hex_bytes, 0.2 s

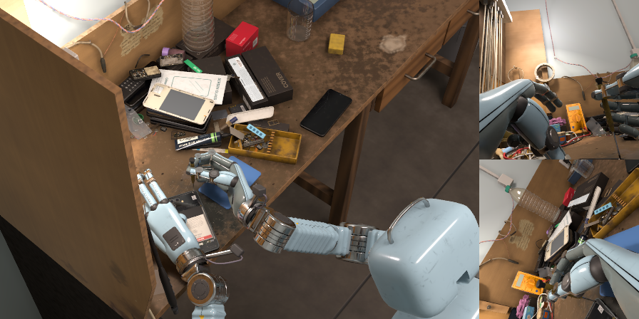R -96 1288 974, -99 -10 9, 5 30 95, 4, tips 18 76 127, 24 94 124, 7 100 128, -11 108 123, -28 111 106. L -161 1323 919, -11 59 80, 60 68 -43, 108, tips 15 -30 126, 25 -155 128, 6 -155 127, -9 -63 72, -21 -61 62. Camera 2145, 0 79 61, 100 0 0

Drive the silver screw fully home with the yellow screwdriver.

8257FF80B8217F87FCFFF800800800800800800800800800800800800800800800800800800800800800000800800800800800800800800800800800800800800800
